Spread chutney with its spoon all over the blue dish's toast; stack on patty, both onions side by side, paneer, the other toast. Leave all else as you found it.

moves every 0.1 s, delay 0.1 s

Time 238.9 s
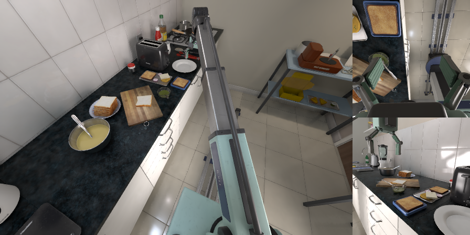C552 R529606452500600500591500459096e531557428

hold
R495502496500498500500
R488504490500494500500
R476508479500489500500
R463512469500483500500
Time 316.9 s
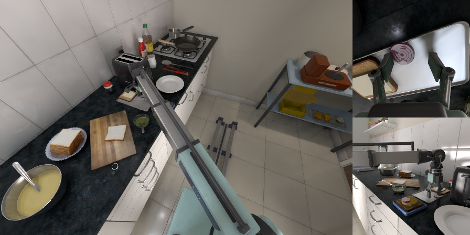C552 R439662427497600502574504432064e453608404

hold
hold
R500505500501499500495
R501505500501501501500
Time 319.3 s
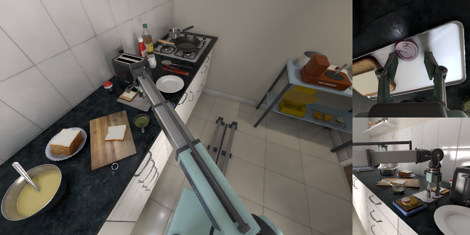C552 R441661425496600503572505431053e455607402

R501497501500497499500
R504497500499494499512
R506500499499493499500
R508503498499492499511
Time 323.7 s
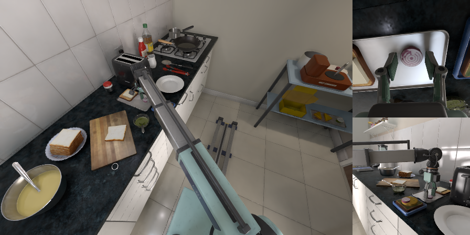C552 R445661421500600500586500450050e457606400

R500500500500500500486
R500500500500500500500
hold
hold
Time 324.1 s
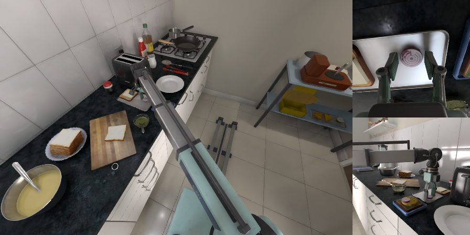C552 R445661421500600500586500450036e457606400

hold
hold
R501493500
R502484499
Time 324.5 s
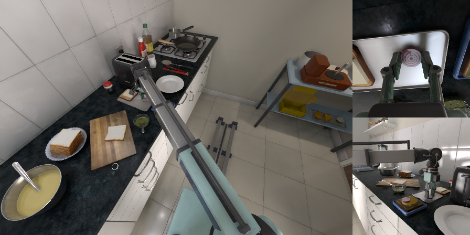C552 R445661421500600500586500450036e457606400

R508472496500498500500
R515466492500493500500
R521469489500482500500
R524476487500471500500
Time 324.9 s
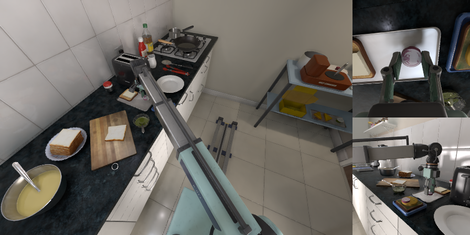C552 R449652420500600500589500454036e461597397

R524487487500463500500
R523493488500460500500
R523497488500459500500
R522499489500459500500
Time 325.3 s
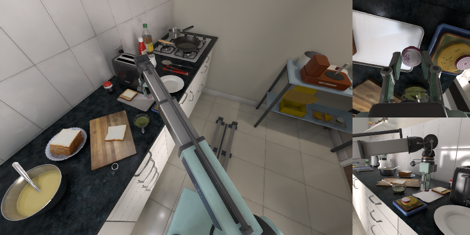C552 R457647416500600500600500493036e469594393

R522500489500458500500
R521500489500458500500
R521500489500458500500
R521500489500459500500
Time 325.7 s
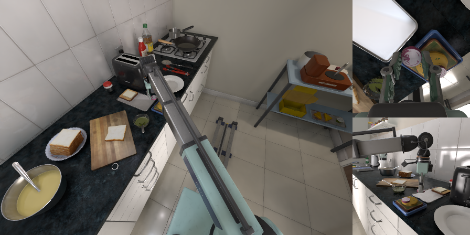C552 R464647412500600500591500541036e475594389

R522500489500459500500
R521500489500460500500
R518500490500466500500
R513500493500474499500
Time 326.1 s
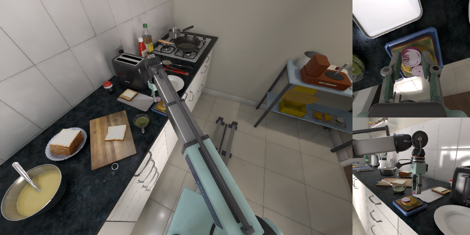C552 R471647408500600500562500578036e482594385

R508500496500484499500
hold
hold
hold
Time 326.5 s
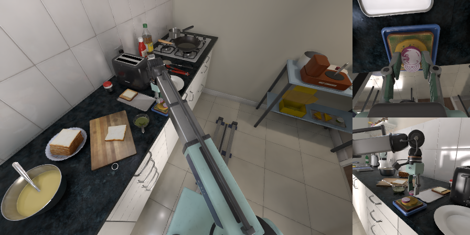C552 R474647407500600500547500588036e483594384

hold
R500508500
R500516500
R500520500
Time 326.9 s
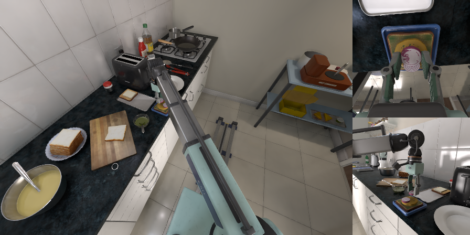C552 R474648407500600500547500588036e483596384

R500517500
R500511500
hold
hold
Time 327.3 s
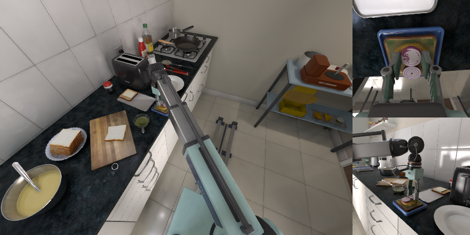C552 R474653407500600500547500588036e483600384

hold
R500500500500500501511
hold
hold
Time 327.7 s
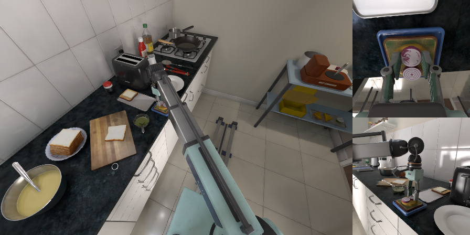C552 R474654407500600500547500588044e484600384

hold
hold
hold
R498488500
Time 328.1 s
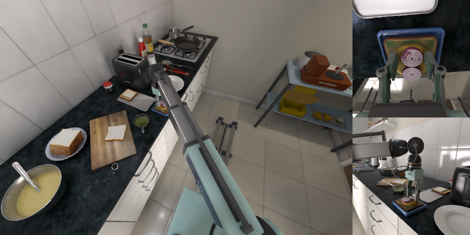C552 R474654407500600500547500588047e484600384

R493477503500500500518
R473473511500499500500
R452479521
R433489530500498499500
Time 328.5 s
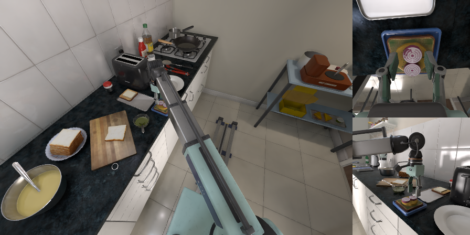C552 R469647409499600500546500589058e477594387

R424496534
R421500535500498500500
R421502535
R422502534500498501500
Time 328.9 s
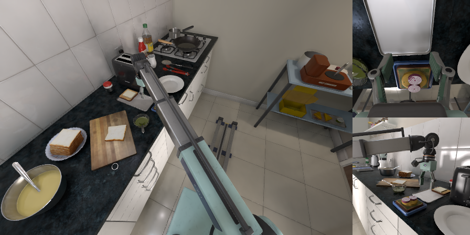C552 R444645420500600500545500590065e453592400

R425502532
R437501527
R452500521500499500500
R472500512
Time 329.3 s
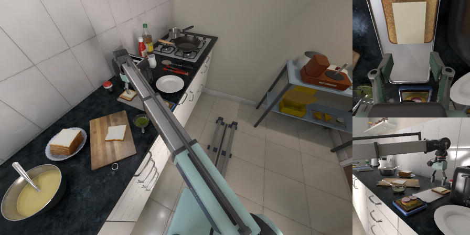C552 R420646430500600500543500590065e432592410

hold
R496500501
hold
hold
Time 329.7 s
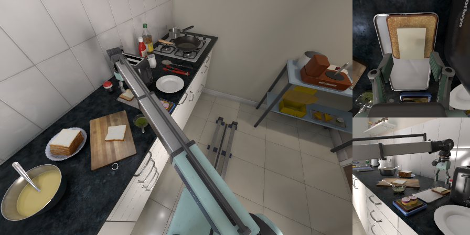C552 R415646432500600500543500590065e429592412

R500508501
R501517501500501500500
R501525501
R501527501500502500500
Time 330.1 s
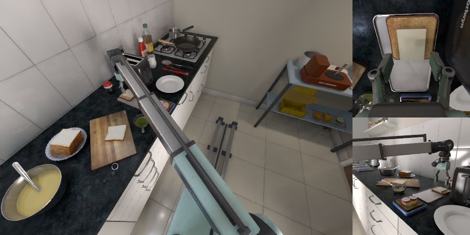C552 R415649432500600500543500590065e429596412

R500524500
R500520500
R500513500
hold
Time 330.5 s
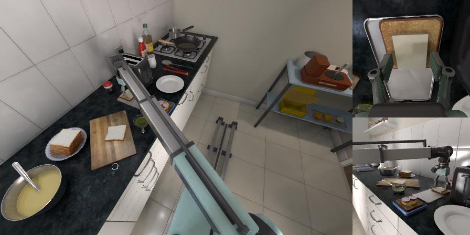C552 R415657433500600500544500590065e429603412

hold
R500500500500500500489
hold
hold
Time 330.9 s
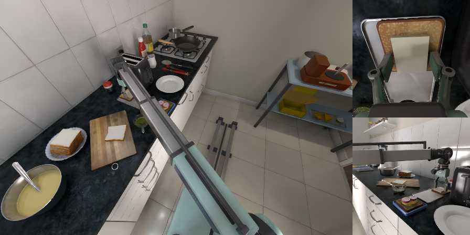C552 R415658433500600500544500590065e429603412

hold
hold
hold
R502493499
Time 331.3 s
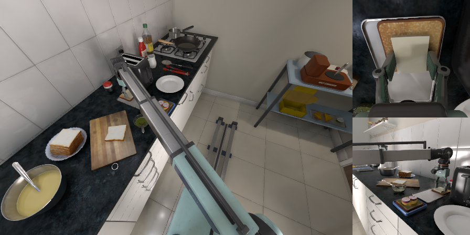C552 R415658433500600500544500590055e429603412

R505485498
R517474492
R531469486
R549471478
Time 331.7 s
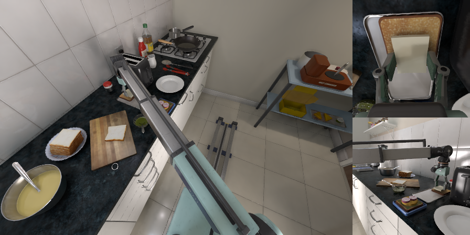C552 R418652431500600500545500590055e433597410

R563478471
R572488467500501500500
R576495466
R577499465500501500500
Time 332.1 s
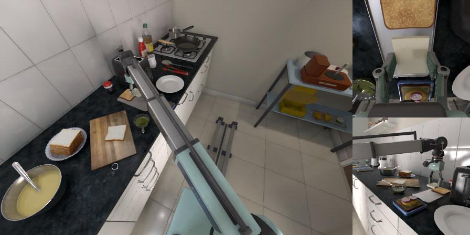C552 R439645422500600500545500589055e455592399

R577500465500501500500
R574500466
R568500469
R555500475500501499500
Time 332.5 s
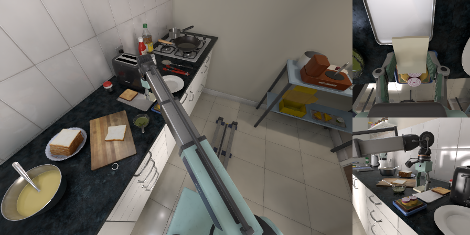C552 R465645410499600500546500589055e478593387

R541500482
R523500490
hold
R503500499
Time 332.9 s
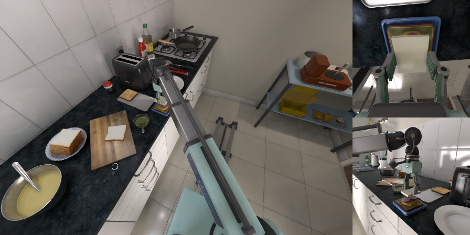C552 R478645404500600500547500589055e488593382

hold
hold
R499508500
R499515499
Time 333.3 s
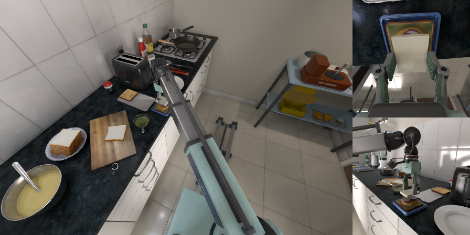C552 R479645404500600500547500589055e488593381

R499519499
R500517499
R500511500
hold
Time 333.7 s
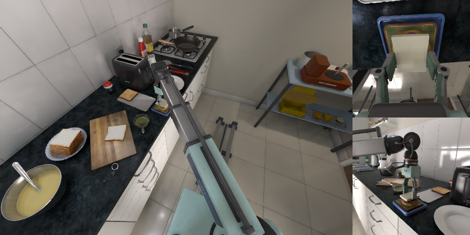C552 R478651404500600500547500589055e488598381

hold
hold
R500501500500500500510
hold
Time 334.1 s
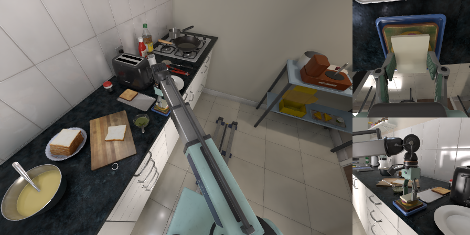C552 R478652404500600500547500589055e488599381

hold
hold
hold
hold
